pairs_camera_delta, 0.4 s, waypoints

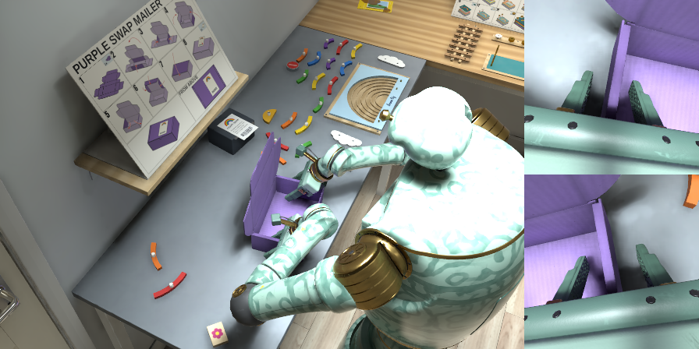R 94 43 1634, -57 40 72, 30 -71 63, 64. L 28 203 1490, -57 40 72, 32 -70 64, 50. Base. Camera 1272, -1 -67 -74

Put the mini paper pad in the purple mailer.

R: position x=+30 y=-45 z=-64 rotation rx=-5.0 ry=+10.8 rz=-9.1 | L: position x=+31 y=-45 z=-64 rotation rx=-4.1 ry=+10.4 rz=-9.8 grip=+15 | base forward=+0 left=+0 turn_left=+0.0
